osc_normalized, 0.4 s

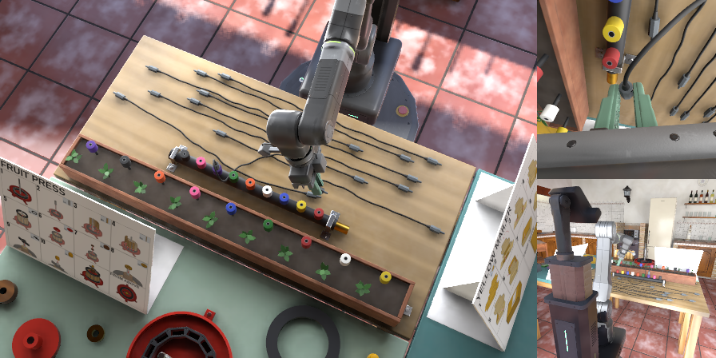R 572 63 136, 11 38 -92, -97 -14 -18, 14. Base. Camera 1107 189 1519, -34 -16 -92, -36 93 -3

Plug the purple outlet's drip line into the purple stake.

[0.105, -0.573, 0.173, -0.315, -0.133, 0.180, 1.00, 0.000, 0.000, 0.000]
